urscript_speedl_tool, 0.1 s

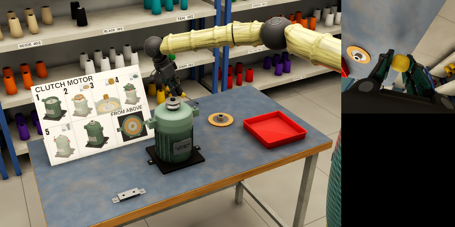R -7 772 1484, 32 93 17, -46 0 89, 31. Base. Camera 882, -2 52 86, 100 3 0

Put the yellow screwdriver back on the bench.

speedl(in_tool([0.108, -0.002, 0.087, 0.02, 0.50, 0.01]), a=5)
rq_move(255)
set_base([0.000, 0.000, 0.00])
